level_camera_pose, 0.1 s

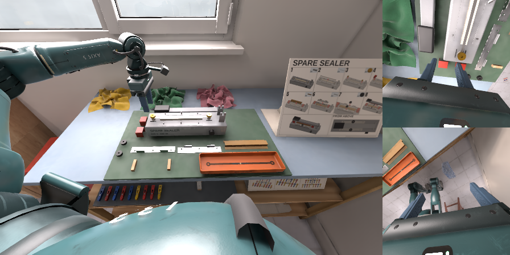R 419 133 106, -1 100 0, 95 1 -31, 110. L -172 323 452, 1 100 0, -6 0 -100, 46. Base. Head 18 45. Camera 438, 0 71 71, 100 0 0
R605533277499600500595501469110 L457581363501600500494500400046 B500500500 E500500

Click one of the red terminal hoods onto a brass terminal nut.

L449590364500600500500500400046
